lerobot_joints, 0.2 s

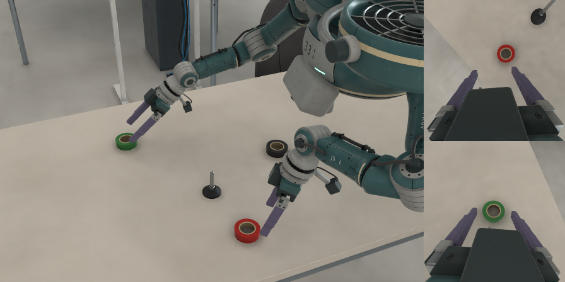R joints 15 37 -16 70 28 -36 17, 466 -383 50, 69 -12 -71, -17 -99 0, 80. L joints 64 53 -95 129 48 -68 47, 289 128 114, 25 -18 -95, -57 -82 0, 80. Torso joints 573. Camera 700 817 918, -30 -74 -60, -93 37 0
{"right_j1.pos": 14.8, "right_j2.pos": 37.5, "right_j3.pos": -16.2, "right_j4.pos": 70.2, "right_j5.pos": 28.4, "right_j6.pos": -35.6, "right_j7.pos": 16.9, "right_grip.pos": 100, "left_j1.pos": 64.5, "left_j2.pos": 53.4, "left_j3.pos": -95.1, "left_j4.pos": 128.9, "left_j5.pos": 48.4, "left_j6.pos": -67.6, "left_j7.pos": 47.3, "left_grip.pos": 100, "t1.pos": 573.4}

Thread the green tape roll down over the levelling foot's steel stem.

{"right_j1.pos": 20.1, "right_j2.pos": 34.3, "right_j3.pos": -19.4, "right_j4.pos": 58.3, "right_j5.pos": 31.1, "right_j6.pos": -29.3, "right_j7.pos": 11.9, "right_grip.pos": 100, "left_j1.pos": 64.5, "left_j2.pos": 53.4, "left_j3.pos": -95.1, "left_j4.pos": 128.9, "left_j5.pos": 48.4, "left_j6.pos": -67.6, "left_j7.pos": 47.3, "left_grip.pos": 100, "t1.pos": 573.5}
